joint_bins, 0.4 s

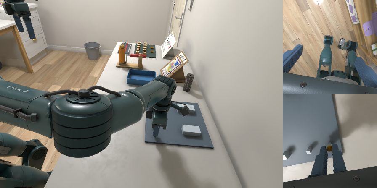R joints 101 71 -117 82 -84 75 -118, 455 -490 43, -1 -1 -100, -79 -61 1, 12. L joints 113 47 -80 123 -61 104 -99, 319 162 282, 0 0 -100, 0 -100 0, 110. Torso joints 393. Base. Camera 85 -688 524, 64 49 -60, 65 -76 7

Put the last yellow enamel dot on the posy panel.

132 129 130 131 127 134 130 21 128 128 128 128 128 128 128 255 128 128 128 128
